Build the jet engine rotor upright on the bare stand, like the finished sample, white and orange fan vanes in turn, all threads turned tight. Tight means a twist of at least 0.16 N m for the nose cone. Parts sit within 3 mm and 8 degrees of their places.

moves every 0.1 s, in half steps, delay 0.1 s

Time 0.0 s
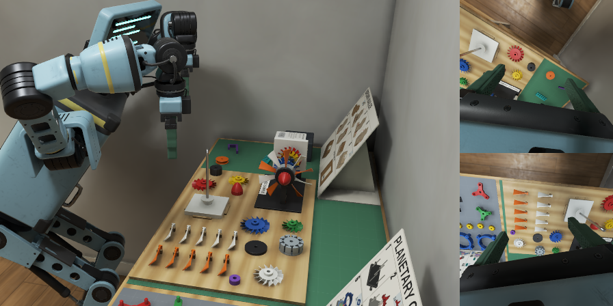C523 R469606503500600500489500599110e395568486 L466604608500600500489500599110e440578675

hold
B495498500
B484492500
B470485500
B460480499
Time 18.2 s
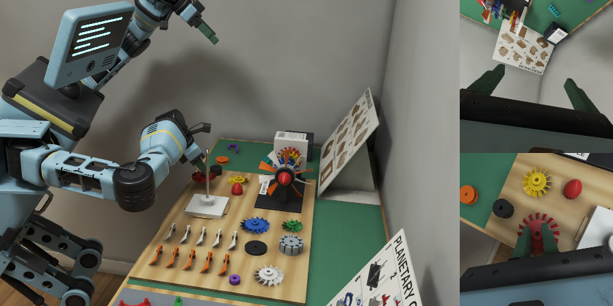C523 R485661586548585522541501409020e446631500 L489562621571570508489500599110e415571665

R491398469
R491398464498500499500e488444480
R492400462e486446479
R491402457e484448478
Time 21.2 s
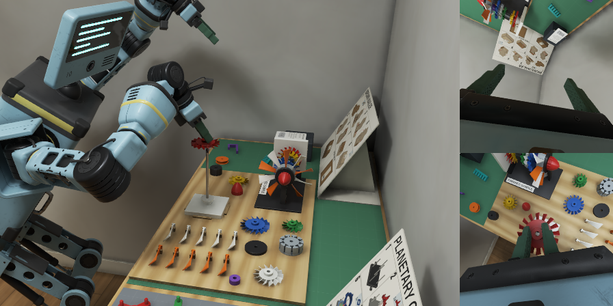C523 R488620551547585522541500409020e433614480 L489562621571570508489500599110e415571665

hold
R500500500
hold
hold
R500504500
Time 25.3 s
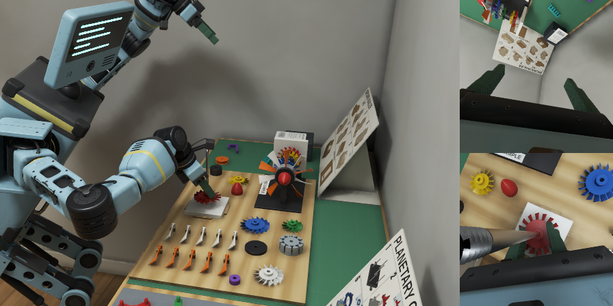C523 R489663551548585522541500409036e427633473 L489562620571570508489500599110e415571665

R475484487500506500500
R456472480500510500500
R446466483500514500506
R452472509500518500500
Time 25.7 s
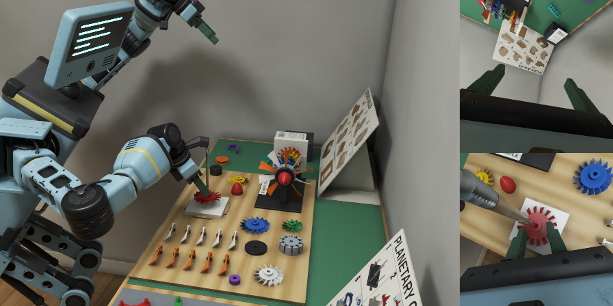C523 R484659549549585520537500407036e425631470 L489562620571570508489500599110e415571665

R466484543500518500500
R481494576499520502500e565486567
R490500594499520502500
R504502601500522500500
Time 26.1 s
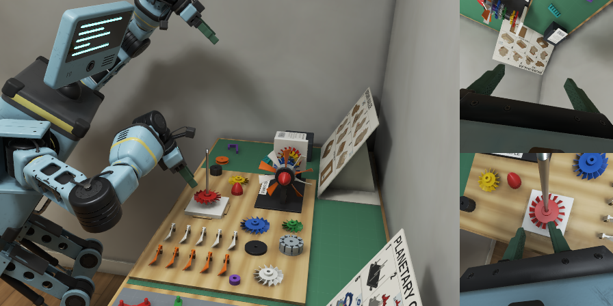C523 R476655556551585513524500403042e431629477 L489562620571570508489500599110e415571665

R516506596500522500500
R524506575500518500500
R526504554500512500500
R521502533500508500500
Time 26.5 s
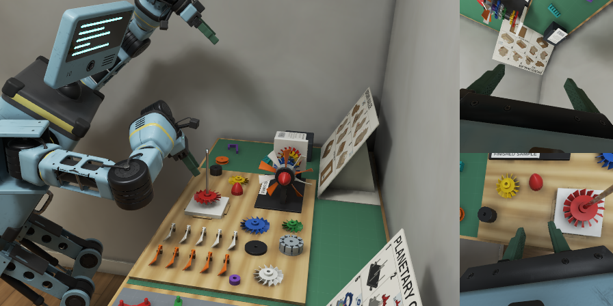C523 R479656576553585505509500400042e445628499 L489562621571570508489500599110e415571665

R519502525500506500500
R535506532500510500500
R556510544500514500500
R575514547502518501500
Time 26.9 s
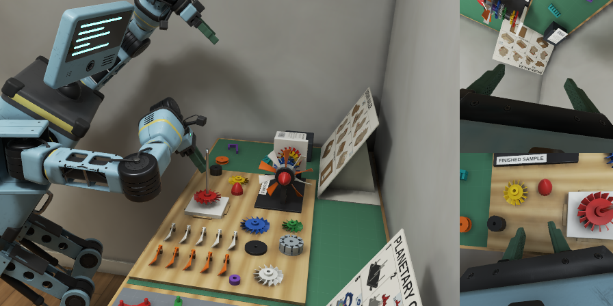C523 R486657584553585500501499400042e449628512 L489562620571570508489500599110e415571665

R588516543501522498500
R594520532501522498500
R587518522500518500500
R570514513500514500500
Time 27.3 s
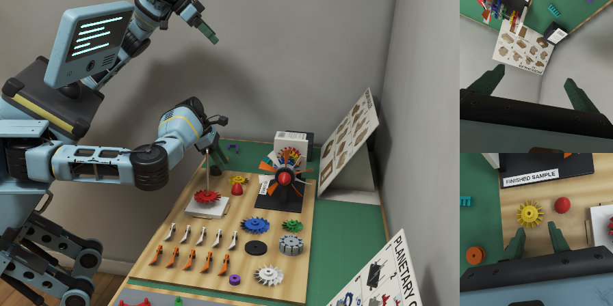C523 R502660592552585493487500401042e451628523 L489562621571570508489500599110e415571665

R544508507501508498500
R521504502501504498500
hold
hold
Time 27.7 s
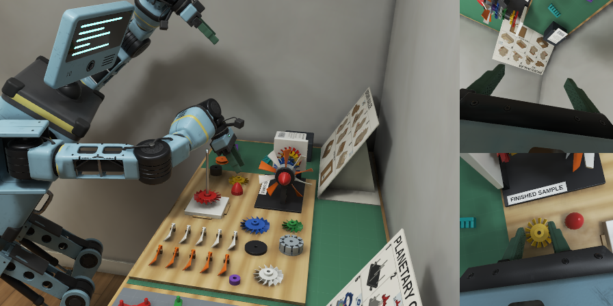C523 R513662593552585489480500402042e452628531 L489562620571570508489500599110e415571665

hold
R501508498500500500492
R501518498
R501528498
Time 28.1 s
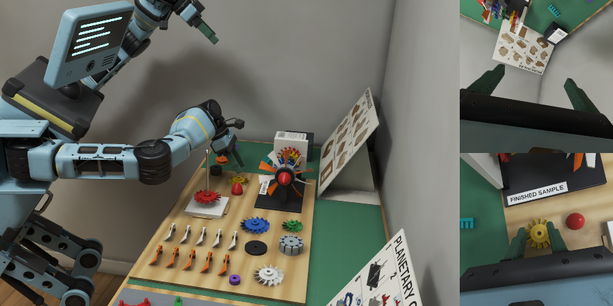C523 R513663593552585489480500402034e452628531 L489562620571570508489500599110e415571665

R501532498
R501528498
R500522500
hold
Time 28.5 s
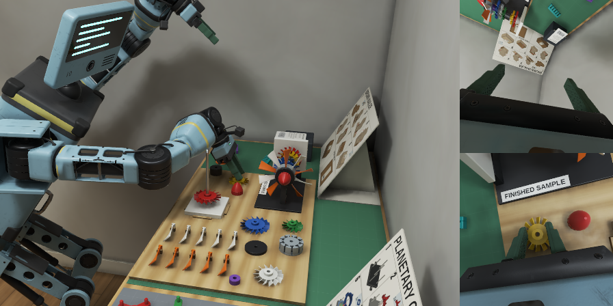C523 R513669593552585489480500402034e452632530 L489562620571570508489500599110e415571665

R500504500
hold
R500500500500500500466
hold
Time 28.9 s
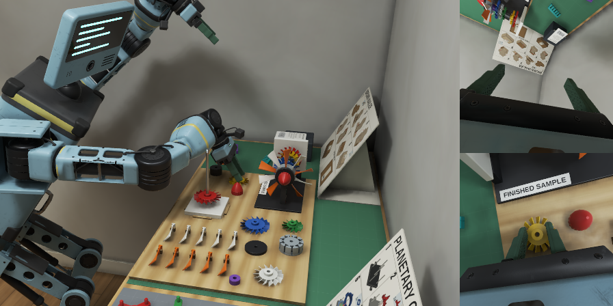C523 R513670593552585489480500402033e452633530 L489562620571570508489500599110e415571665

hold
hold
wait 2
R500484500500496500500
R500466500500492500500
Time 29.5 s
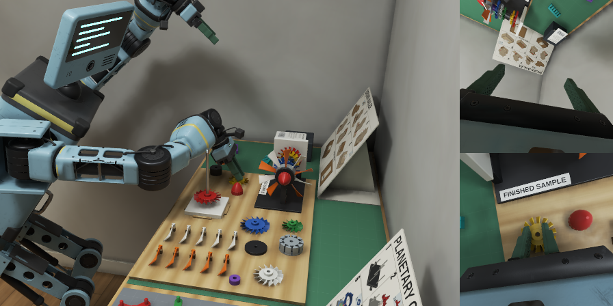C523 R513670593552585489480500402021e452633530 L489562620571570508489500599110e415571665

R496436494500488500500e500462482
R493414487500482500500
R489398478500480500500
R483398471500478500500
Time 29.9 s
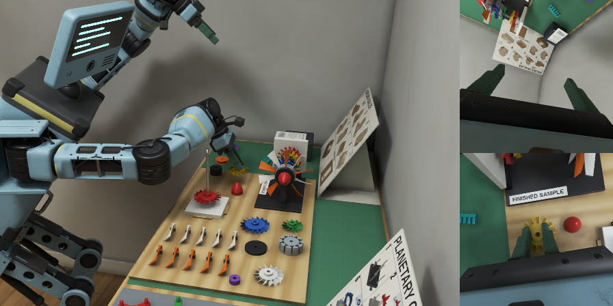C523 R513658592553585494489500401021e452626527 L489562621571570508489500599110e415571665

R482398466500478500500
R481400463500478500500
R478402460500478500500
R476406454500478500500
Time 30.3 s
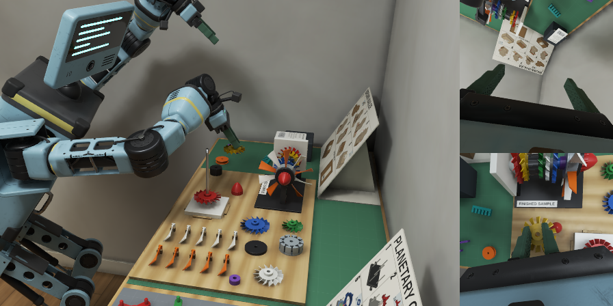C523 R509636585553585503505500400021e450616518 L489562620571570508489500599110e415571665

R474420451500480500500
R474436451500482500500
R479458462500488500500
R486476475500492500500
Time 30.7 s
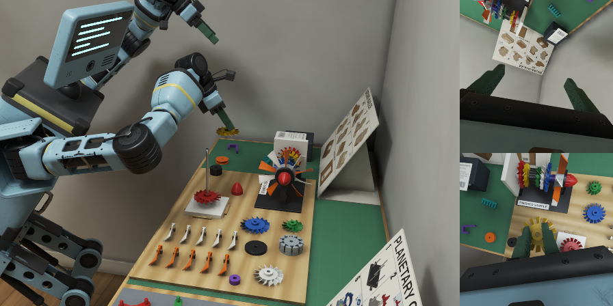C523 R502617574552585511521500402021e446609506 L489562620571570508489500599110e415571665

R485484472500492500500
R479480458500490500500
R466486435500484500500
R456498419500480500500
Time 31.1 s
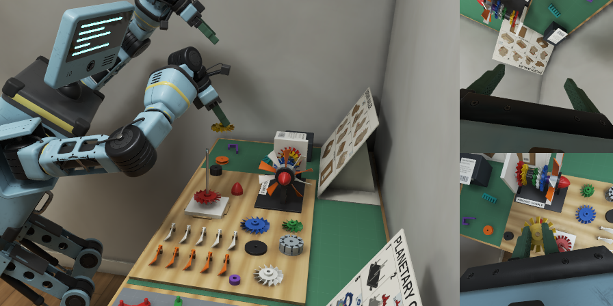C523 R499614568551585514527500404021e444609501 L489562621571570508489500599110e415571665

R458520420500480500500
R467534438499484502500
R482538466499490502500e474522455
R493532487
